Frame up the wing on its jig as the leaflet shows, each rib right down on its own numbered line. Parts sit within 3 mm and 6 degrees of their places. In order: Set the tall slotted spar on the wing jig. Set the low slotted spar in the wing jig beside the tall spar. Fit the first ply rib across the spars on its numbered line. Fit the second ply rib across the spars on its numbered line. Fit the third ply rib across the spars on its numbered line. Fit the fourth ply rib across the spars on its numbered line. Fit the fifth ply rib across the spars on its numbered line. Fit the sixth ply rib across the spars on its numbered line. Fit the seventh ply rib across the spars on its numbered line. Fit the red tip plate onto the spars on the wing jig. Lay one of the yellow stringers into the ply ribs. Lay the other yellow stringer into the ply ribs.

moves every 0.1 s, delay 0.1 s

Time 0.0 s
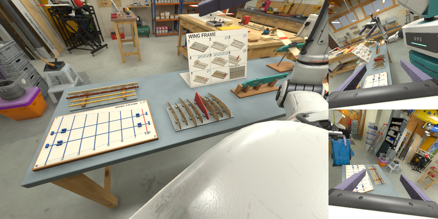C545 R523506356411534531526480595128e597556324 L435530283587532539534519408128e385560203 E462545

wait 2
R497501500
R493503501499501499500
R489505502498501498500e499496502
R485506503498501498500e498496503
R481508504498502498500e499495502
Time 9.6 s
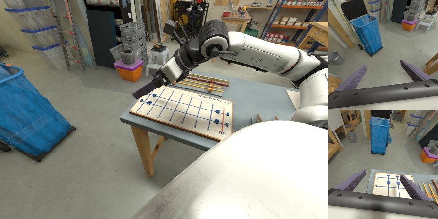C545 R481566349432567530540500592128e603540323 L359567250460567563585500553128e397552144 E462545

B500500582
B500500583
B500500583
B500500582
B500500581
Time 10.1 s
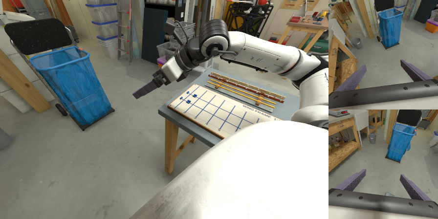C545 R481566349432567530540500592128e603540322 L360567250460567563585500553128e397552143 E462545

B500500580
B500500578
B501500576
B501500573
B500500570
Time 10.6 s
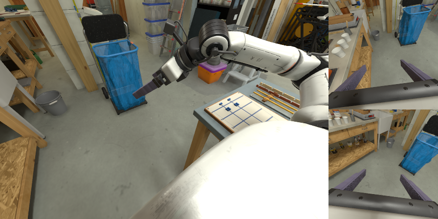C545 R481566349432567530540500592128e602540323 L360567250460567563585500553128e397552143 E462545

B500500567
L501500500 B500500563
B500500558
L500500501 B500500554
R501500500 B500500549
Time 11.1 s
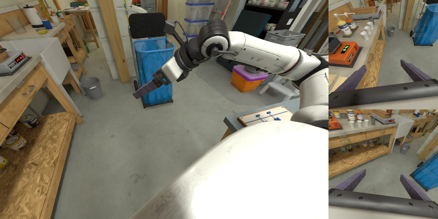C545 R481566349432567530540500592128e599540325 L360568250460567563585500553128e399552140 E462545

B500500544
B500500539
B500500534
L500500501 B500500528
B500500522
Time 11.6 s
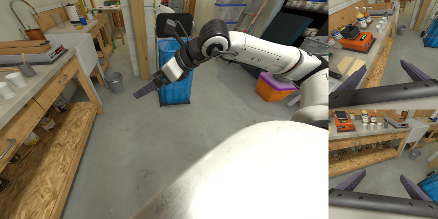C545 R481566349432567530540500592128e601540324 L360568250460567563585500553128e398552141 E462545

R501500500 B500500516
L500500501 B500500510
R501500500
B498500495
B492500485
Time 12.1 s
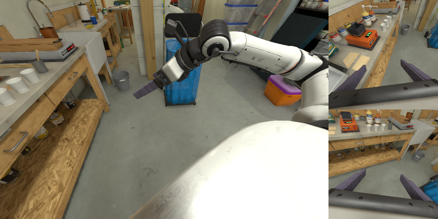C545 R481566349432567530540500592128e600540325 L360568251460567563585500553128e399551140 E462545

B486500474
R502499499 L502499500 B480501464
R501499500500501500500 B475501454
R501499500 B471501445
B467502438
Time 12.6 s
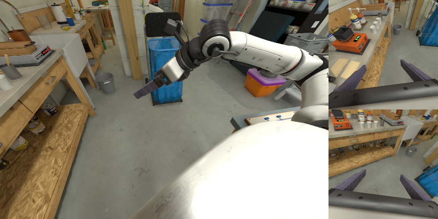C545 R482566349432567530541500591128e597540328 L360568251460567563585500553128e399550139 E462545

B464503432
L500500500 B461503427
B460502425
B459502424
L500500500500501500500 B460503424
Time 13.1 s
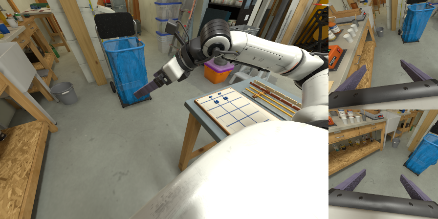C545 R482566349432567530541500591128e600540325 L360568251460567563585500553128e398550140 E462545

B461503426
B463503430
B465502435
B469502442
L500500499 B474501450
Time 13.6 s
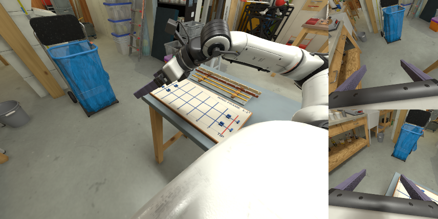C545 R482566349432567530541500591128e596540328 L360568251461567563585500553128e399550139 E462545

B479501459
B484501469
R499501500 B489500480
L499500499 B495500492
R498501500 L499500499500499500500
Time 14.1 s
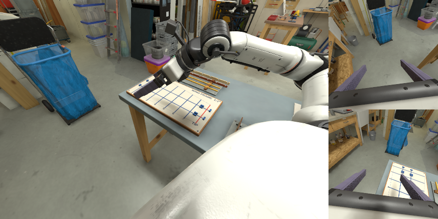C545 R482566349432567530541500591128e600540325 L360568251461567563585500553128e398550140 E462545

hold
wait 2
L500500500
hold
hold
R508502509500501500460
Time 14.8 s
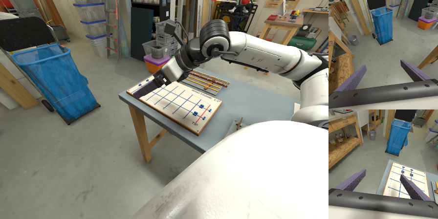C545 R481566349432567530541500591128e600540325 L360568251460567563584500554128e399551140 E462545

R516504518500502500460
R523506527500502501460
R529507534501502501500
R532508537501503501460
R533509537500504500460
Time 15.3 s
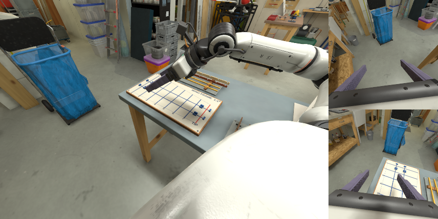C545 R491569361432566533543500590094e608536318 L360568251460567563584500553128e399551140 E462545

R533509538500504500460
R533508538501503501465
R533508538501503501500
R533508538501504500500
R532509538501504500500
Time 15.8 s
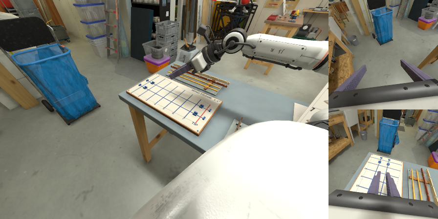C545 R509573382433565537549500587020e613531311 L360568251460567563584500553128e399551140 E462545

R532509538501504500500
R533509538501504500500
R533508538501503501500
R533508538500503501500
R533509537500504500500
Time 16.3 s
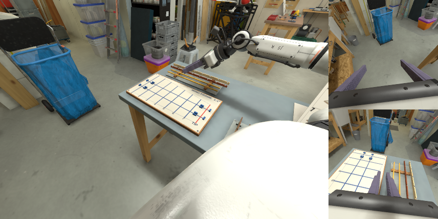C545 R525578402435564542554500584020e612532313 L360568251460567563584500553128e399551140 E462545

R533509537501504500500
R532509538501504500500
R531509537501504500500
R528510533501504500500
R520514522
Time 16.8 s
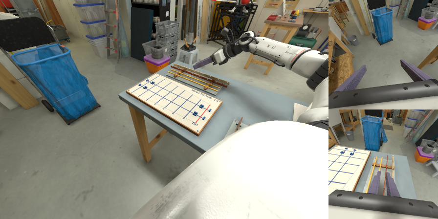C545 R544583425437563546560500580020e605539321 L360568251460567563584500554128e399551140 E462545

R511516512
R505510505
hold
R500500500
hold
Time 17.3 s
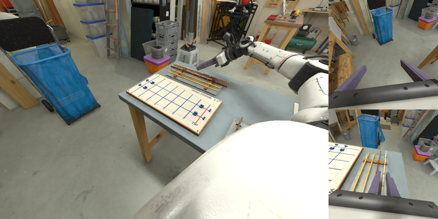C545 R549589431438562548561500579020e600543325 L360568251460567563584500554128e399551140 E462545

R500502501
R501508502
R501514503
R501516503
R500515501e498501500
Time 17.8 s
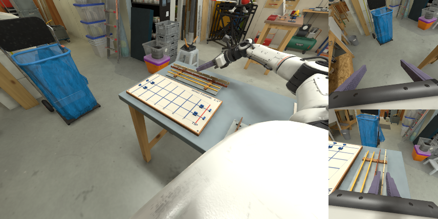C545 R550591432438563548561500579020e599545325 L360568251460567563584500554128e399551140 E462545

R500509500
R501502500
hold
R500500500500501500480
hold
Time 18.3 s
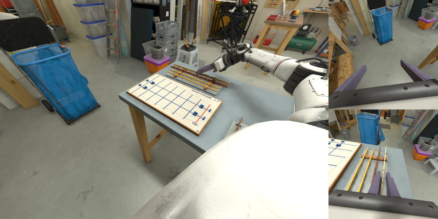C545 R550596432438562548561500579020e598545326 L360568251460567563584500554128e399551140 E462545

hold
hold
hold
hold
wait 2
R499489499
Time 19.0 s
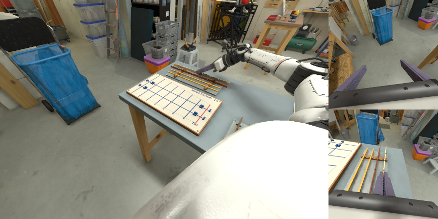C545 R550596432439562548562500579003e598545326 L360568251460567563584500554128e399551140 E462545

R496479495
R487482483
R476490470
R469497462500499501500
R468499460
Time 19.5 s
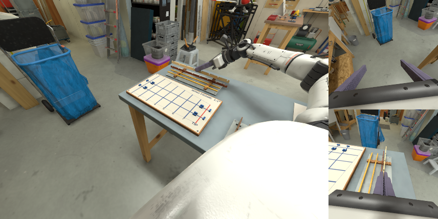C545 R544589425439563549563499578003e605539320 L360568251460567563584500554128e399551140 E462545

R467500460
R467500460
R467500460
R467500460
R467500460e504495494
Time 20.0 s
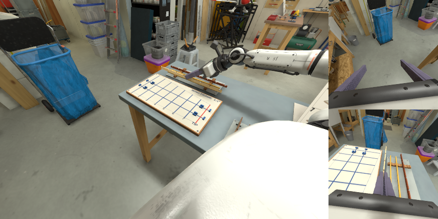C545 R527589403439562549562499578003e613531312 L360568251460567563584500554128e399551140 E462545

R467500460
R467499461
R468501461
R469501463
R472502467
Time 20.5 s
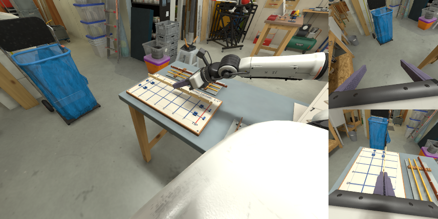C545 R509589380438562548562500579003e613529310 L360568251460567563584500554128e399551140 E462545

R481509477
R490515487
R496511495
hold
hold
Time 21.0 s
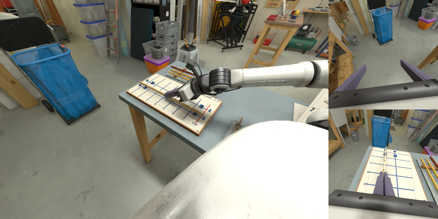C545 R500594369438562548562500579003e611533314 L360568251460567563584500554128e399551140 E462545

hold
hold
hold
R501500501
hold
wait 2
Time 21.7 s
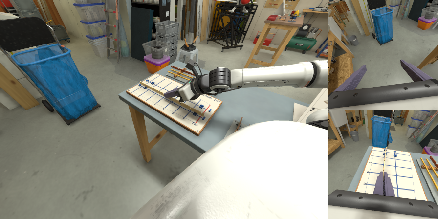C545 R500594369438562548562500579003e611533314 L360568251460567563584500554128e399551140 E462545

R500502499499500499500
R501503498499500498500
R501504499499500498500
R500504500
R500503500
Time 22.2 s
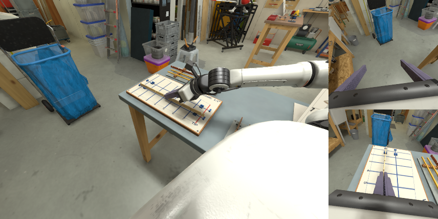C545 R501595369440564547562500579003e611534314 L360568251460567563584500554128e399551140 E462545

R500502500
R499501501
R498501502
R498501502
R499502500500500501500
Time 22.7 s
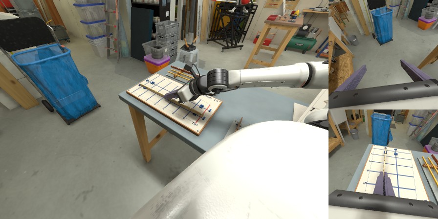C545 R500596369440564547562500579003e610534315 L360568251460567563584500554128e399551140 E462545

R500503500501500501500
R500503500501500501500
hold
hold
R500501500500500500517
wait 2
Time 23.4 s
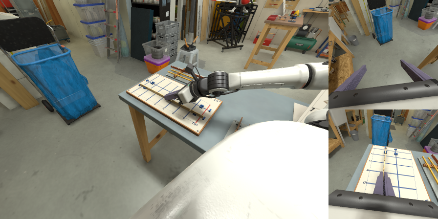C545 R500597369439562548562500579003e611534315 L360568251460567563584500554128e399551140 E462545

hold
hold
hold
R500498500
R500488501
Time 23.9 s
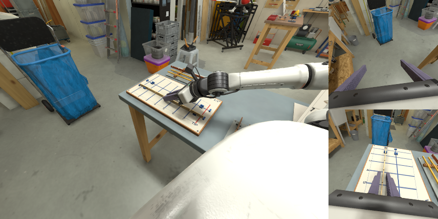C545 R500597369439563548562500579020e610534315 L360568251460567563584500554128e399551140 E462545

R503478505
R514479517
R525486531
R531492538
R533495540
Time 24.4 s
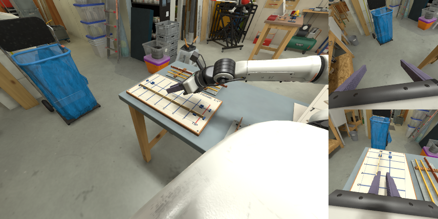C545 R506589377439563548562500579020e613530311 L360568251460567563584500554128e399551140 E462545

R533496540
R533497540500500499500
R533497540
R533496540
R533497539
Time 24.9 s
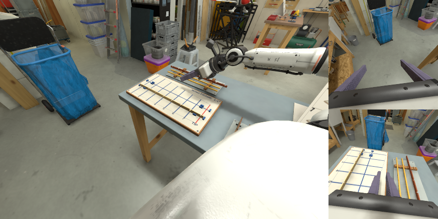C545 R524587400439563548562500579020e613530311 L360568251460567563584500553128e399551140 E462545

R533497539
R532498539
R530499536500501499500
R521507526
R512513514
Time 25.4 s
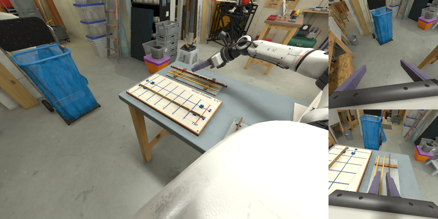C545 R541585421439563547561500579020e607538318 L360568251460567563584500553128e399551140 E462545

R506510506
hold
R500501500500500500500
R500500500
hold
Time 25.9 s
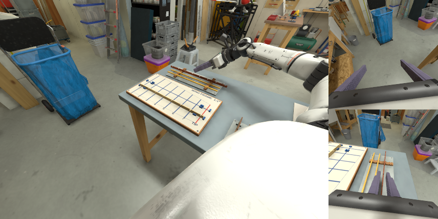C545 R544589425439564548562500579020e605540321 L360568251460567563584500554128e399551140 E462545

R500501501
R500508501
R501515502
R501517502
R500515501
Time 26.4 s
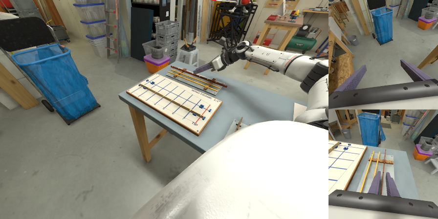C545 R544593426439564548562500579020e604541321 L360568251460567563584500554128e399551140 E462545

R500508500
hold
R501500500
R500500500500500500480
hold
R500500500
hold
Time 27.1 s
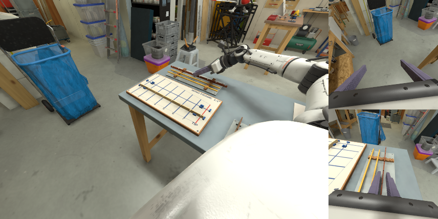C545 R544596426439564548562500579020e603542322 L360568251460567563584500554128e399551140 E462545

hold
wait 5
R499500499
hold
hold
R498490498
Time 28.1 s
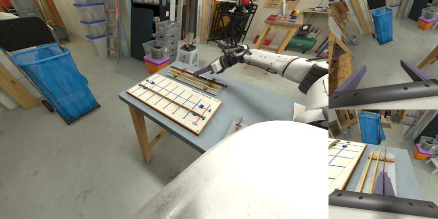C545 R544596426439563548562500579003e604542321 L360568251460567563584500554128e399551140 E462545

R495482493
R484484480
R475493470
R471498464
R469498462
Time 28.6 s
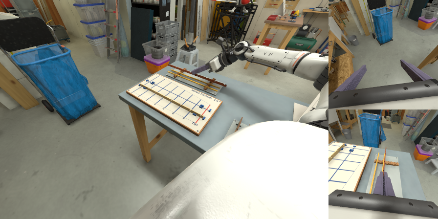C545 R539591419439564548562500579003e608536317 L360568251460567563584500554128e399551140 E462545

R468498461e510490488
R468498462
R468498462
R469499462
R470499464
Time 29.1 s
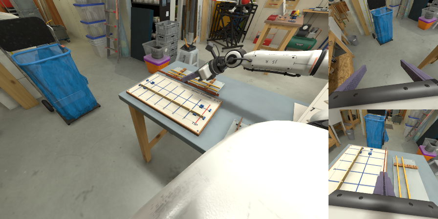C545 R521589396439563548562500579003e613530311 L360568251460567563584500554128e399551140 E462545

R473502467
R481509477
R490513488
R496510496
hold
